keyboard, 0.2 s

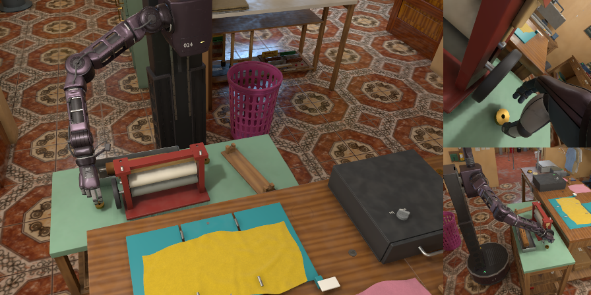R -405 1019 892, 1 100 0, 30 0 -95, 44, tips 12 10 104, 20 68 105, 5 67 105, -9 34 55, -18 33 49. Base. Camera 1080, 1 66 75, 100 -2 0

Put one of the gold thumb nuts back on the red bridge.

> a1 f7 x1
